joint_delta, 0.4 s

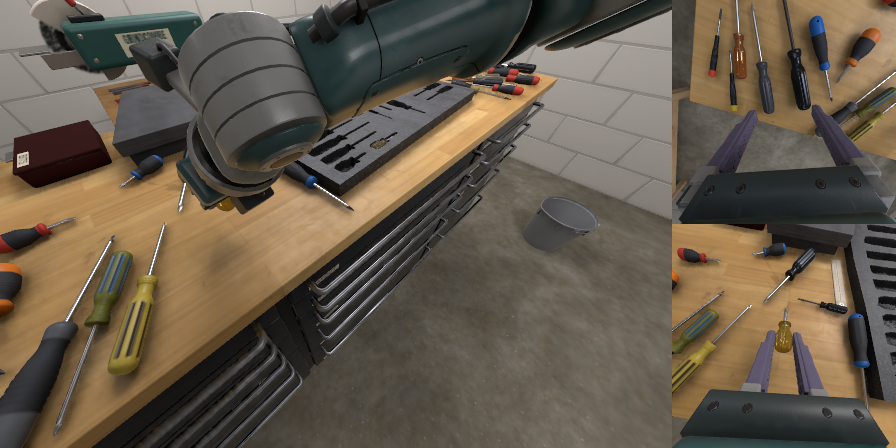R joints 53 33 -89 102 10 -66 -99, 439 -94 72, 70 6 -71, 9 -100 0, 25. L joints 54 53 -52 86 68 -91 -130, 388 298 124, 8 -3 -100, 42 -91 6, 80. Torso joints 741. Camera 157 -53 283, 48 -44 -76, -68 -74 0

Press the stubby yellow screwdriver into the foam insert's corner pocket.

R469482538494478355609494
